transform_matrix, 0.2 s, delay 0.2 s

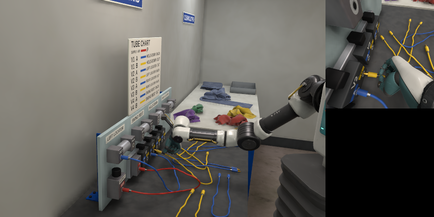R 511 -605 888, 56 5 -83, -42 -84 -34, 0, tips 13 43 107, 19 56 108, 7 45 62, -10 43 56, -22 42 51. Base. Camera 633 764 1510, -8 -96 -26, -100 7 3
matrix: 0.714 -0.420 0.560 0.511 -0.536 -0.843 0.052 -0.605 0.450 -0.337 -0.827 0.888; gripper: 0.000; thumb: 0.013 0.043 0.107; index: 0.019 0.056 0.108; middle: 0.007 0.045 0.062; ring: -0.010 0.043 0.056; little: -0.022 0.042 0.051
base: 0.000 0.000 0.000

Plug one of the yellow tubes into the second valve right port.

matrix: 0.712 -0.414 0.566 0.510 -0.533 -0.845 0.052 -0.602 0.457 -0.338 -0.823 0.892; thumb: 0.022 0.068 0.086; index: 0.024 0.032 0.089; little: -0.021 0.042 0.051
